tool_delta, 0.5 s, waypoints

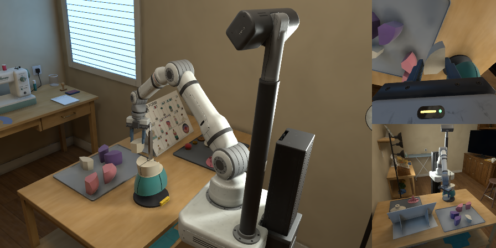R -219 783 1472, -4 99 -14, 98 1 -18, 48. Base. Camera 977, 2 42 91, 100 -4 0

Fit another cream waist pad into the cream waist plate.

R391584460506498544494 B500500500
